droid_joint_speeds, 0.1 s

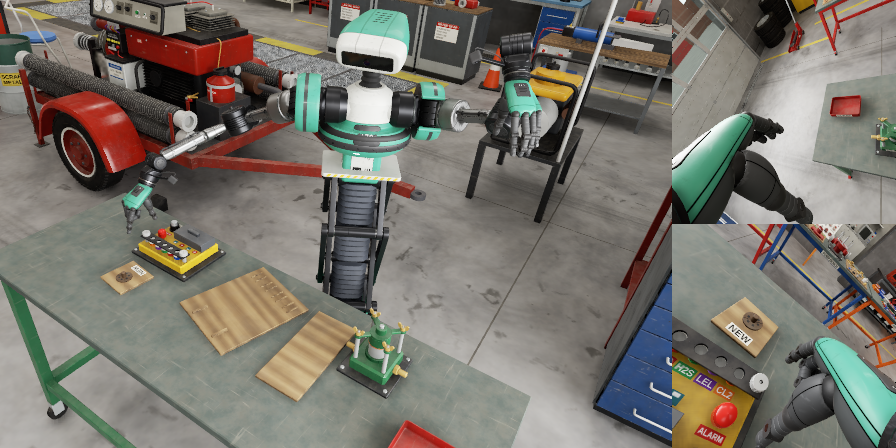R joints -47 51 49 72 77 -42 -17, 208 -750 107, 0 0 -100, 84 -54 0, 66, tips 15 -10 124, 15 98 126, 6 44 75, -10 40 67, -21 39 60. L joints 106 39 -51 71 61 -108 27, 537 288 643, 0 0 -100, -99 -12 0, 96, tips 15 12 123, 21 -106 124, 4 -106 125, -13 -107 122, -28 -104 102. Torso joints 442. Base. Camera 1637 -149 1103, -83 4 -55, 0 100 7

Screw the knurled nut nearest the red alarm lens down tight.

[0.01, 0.00, 0.03, 0.00, 0.11, -0.06, -0.21, 0.48, 0.005, 0.035, 0.004, 0.000, -0.016, -0.027, 0.000, 0.000, 0.000, 0.000, 0.000, 0.000, 0.000, 0.000, 0.000, 0.00, 0.00, 0.00, 0.00, 0.00, 0.00, 0.00, 0.00, 0.000, 0.000, 0.000, 0.000, 0.000, 0.000, 0.000, 0.000, 0.000, 0.000, 0.000, 0.000, 0.000, 0.000, 0.000, 0.000, 0.000, 0.000, 0.00]
